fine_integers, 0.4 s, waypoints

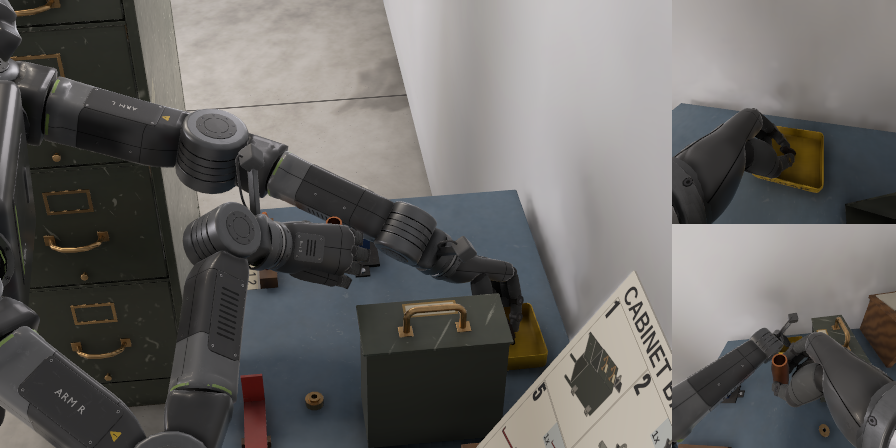R 495 -61 230, 23 68 -70, 95 -32 0, 20, tips 15 29 124, 21 64 125, 4 64 125, -12 59 122, -28 61 110. L 746 -61 31, 23 -44 -87, -88 -47 0, 1, tips 15 -36 124, 16 -58 125, 7 -45 63, -10 -42 56, -22 -42 51. Base. Camera 355 -1179 1185, 10 77 -63, 99 -15 -3
49492,-6143,22963,-20603,-14757,-8696,1998,1523,2876,12413,2096,6395,12510,392,6352,12474,-1236,5861,12179,-2769,6096,10951,74561,-6067,3134,23993,-14436,6430,59,1489,-3558,12419,1584,-5754,12537,657,-4479,6319,-1044,-4221,5619,-2203,-4193,5080,0,0,0

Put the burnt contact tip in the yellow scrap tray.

49475,-6145,22993,-20619,-14771,-8685,488,1664,4399,12001,2031,5352,12181,500,5886,12317,-1238,5855,12181,-2765,6092,10952,74576,-5957,3269,23997,-14435,6436,0,1636,-4855,11937,1785,-4496,12096,651,-4482,6327,-1064,-4242,5606,-2149,-4151,5105,0,0,0
